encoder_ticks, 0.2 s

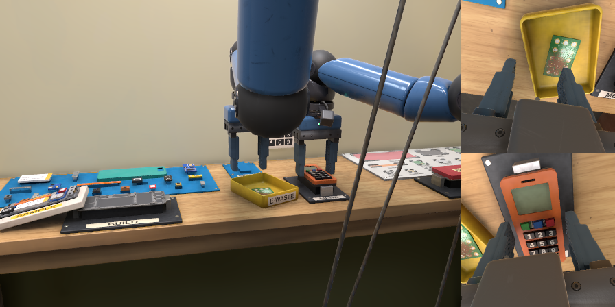R joints -11 -3 105 0 -103 31, 411 -152 47, -1 0 -100, -35 -94 0, 61. L joints -30 11 93 0 -105 9, 448 5 76, 0 0 -100, -35 -94 0, 51. Torso joints 801. Base. Camera -291 524 340, 81 -52 -26, -54 -84 -1
1925,2017,3243,2050,881,2406,61,1709,2177,3111,2048,857,2153,51,801,0,0,2048

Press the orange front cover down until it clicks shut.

1925,2018,3243,2050,880,2406,21,1709,2177,3111,2048,857,2153,51,801,0,0,2048
